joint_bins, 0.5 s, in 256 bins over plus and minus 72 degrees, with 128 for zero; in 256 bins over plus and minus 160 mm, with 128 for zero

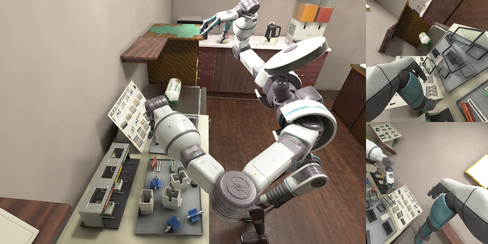R joints 131 74 -34 128 -84 92 -155, 463 -306 566, 48 -1 -88, 78 46 42, 119, tips 21 -14 152, 30 130 154, 6 130 155. L joints 118 49 -79 104 99 -59 -41, 758 107 199, 35 1 -93, -4 100 0, 42, tips 21 -15 153, 22 -101 155, 9 -54 93. Torso joints 424. Base. Camera 535 927 867, 6 -80 -59, -100 -8 1

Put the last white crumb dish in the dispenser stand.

128 128 128 128 128 128 128 255 128 128 128 128 128 128 128 128 128 131 109 124 128 118 129 153 90 128 128 128 128 128 128 128 128 128 129 128 128 128
